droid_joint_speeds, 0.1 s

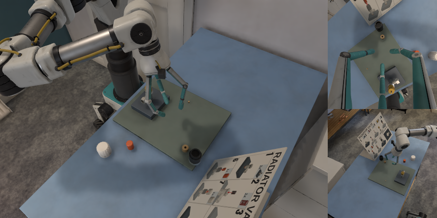R joints 98 68 -77 114 -100 93 20, 541 -299 153, 32 -7 -94, -87 -41 -27, 54, tips 0 -34 200, 28 16 199, -29 17 200. Torso joints 265. Base. Camera 817 -674 779, -37 46 -81, 82 57 -5

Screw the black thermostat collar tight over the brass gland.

[-0.08, -0.18, -0.08, -0.60, -0.11, -0.20, -2.05, 0.70, 0.000, 0.000, 0.000, 0.000, 0.000, 0.000, 0.000, 0.000, 0.000, 0.000, 0.000, 0.000, 0.00]
